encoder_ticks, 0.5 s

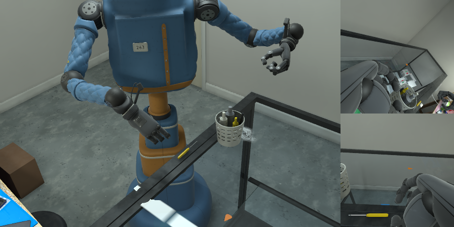R joints 54 19 -54 81 -114 58 -153, 542 19 1118, -26 46 -85, 88 47 -1, 12, tips 17 26 107, 26 66 109, 6 43 75, -13 40 67. L joints -25 43 53 114 106 -76 45, 337 438 1249, 19 -94 -29, -91 -28 30, 6, tips 17 -30 107, 25 -62 109, 6 -44 75, -13 -40 66. Torso joints 555. Camera 1527 41 1934, -81 1 -59, 6 100 -6
2660,2261,1437,2971,753,2712,303,12,17,26,107,26,66,109,6,43,75,-13,40,67,1767,2539,2654,3341,3255,1180,2558,6,17,-30,107,25,-62,109,6,-44,75,-13,-40,66,555

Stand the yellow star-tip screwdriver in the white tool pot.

2722,2150,1326,2783,735,2681,204,14,17,25,107,26,67,109,6,44,75,-13,40,67,1766,2538,2655,3343,3255,1180,2559,7,17,-30,107,26,-62,109,6,-44,74,-13,-40,66,555
